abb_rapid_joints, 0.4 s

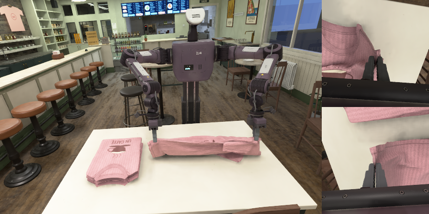R joints 103 39 -126 85 -53 3 43, 592 -252 176, 22 2 -97, -97 -6 -22, 2. L joints 97 50 -121 91 -55 -5 44, 555 296 148, 22 1 -97, 97 6 22, 6. Torso joints 832. Base. Camera 1416 -132 752, -90 -8 -42, -6 100 -7
T_ROB_R: MoveAbsJ [102.8,39.4,-125.7,85.0,-53.3,3.4,43.1], vmax, fine, tool0;
T_ROB_R: g_MoveTo 2.3;
T_ROB_L: MoveAbsJ [97.2,49.9,-120.9,90.9,-55.1,-4.9,44.3], vmax, fine, tool0;
T_ROB_L: g_MoveTo 5.7;
Set_torso [831.9];
Set_base [0.0,0.0,0.0];

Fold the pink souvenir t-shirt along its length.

T_ROB_R: MoveAbsJ [94.5,31.5,-126.4,69.9,-48.0,6.6,39.6], vmax, fine, tool0;
T_ROB_R: g_MoveTo 1.9;
T_ROB_L: MoveAbsJ [90.7,43.7,-121.5,79.6,-49.3,-2.9,41.3], vmax, fine, tool0;
T_ROB_L: g_MoveTo 4.3;
Set_base [0.0,-0.1,0.0];
